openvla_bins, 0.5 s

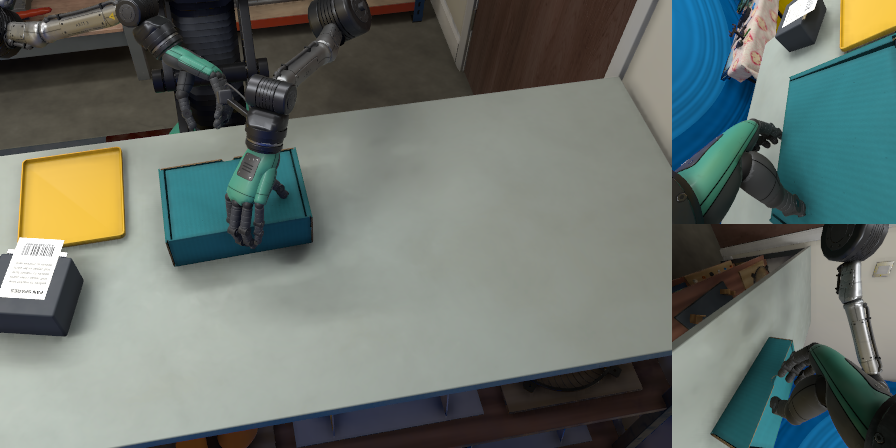R -237 -186 1303, 3 99 15, 99 -4 12, 30, tips 15 24 124, 21 69 125, 4 69 125, -13 71 122, -27 72 110. L -128 -15 1228, 23 59 77, 60 -71 37, 93, tips 12 9 123, 21 -99 125, 4 -99 125, -13 -99 122, -27 -96 107. Base. Camera 1885, 1 -57 -82

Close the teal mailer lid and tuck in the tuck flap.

129 128 128 128 128 128 81 128 128 128 128 128 128 128 128 128 128 128 128 128 128 128 128 128 128 128 128 128 206 131 125 129 128 128 128 128 128 128 128 128 128 128 128 128 128 128 128
